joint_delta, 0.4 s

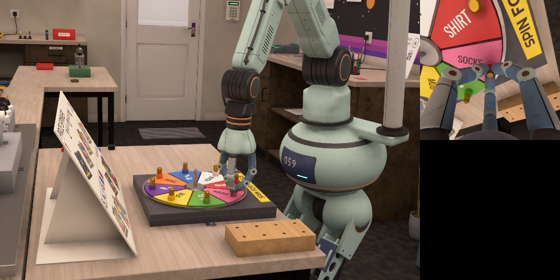R joints -19 32 110 -5 30 -76, 426 151 65, 1 0 -100, -15 99 0, 6, tips 0 -11 145, 10 5 144, -10 6 144. Torso joints 283. Base. Camera 1178 1100 500, -56 -79 -26, -82 57 5

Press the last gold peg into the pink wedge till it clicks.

R501493503502506498502t500517490i477486483m522488484 B500500500
